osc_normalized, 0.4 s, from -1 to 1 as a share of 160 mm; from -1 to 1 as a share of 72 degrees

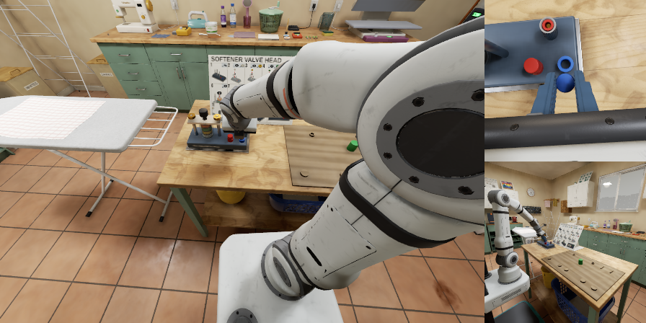R 482 128 108, 50 -6 -86, -12 -99 1, 21. Base. Camera 0 147 527, 63 -3 -77, -5 -100 0

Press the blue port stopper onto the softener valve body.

[0.111, -0.017, -0.033, 0.000, 0.000, 0.000, 1.00, 0.000, 0.000, 0.000]
